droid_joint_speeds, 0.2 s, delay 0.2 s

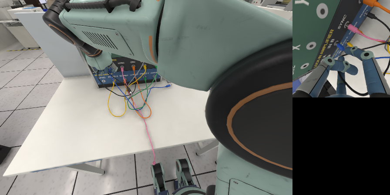R joints -46 10 75 -38 63 -126, 529 317 1020, 58 0 -81, -81 0 -58, 26, tips 0 29 108, 15 9 147, -15 8 147. Torso joints 36. Base. Head -9 49. Camera 96 198 1276, 65 -10 -75, -15 -99 0

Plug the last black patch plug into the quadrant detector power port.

[-0.28, -0.22, 0.45, -0.55, -0.15, 0.57, 0.82, 0.000, 0.000, 0.000, 0.000, 0.000, 0.000, 0.000, 0.000, 0.000, 0.000, 0.000, 0.000, 0.00, 0.00, 0.00]
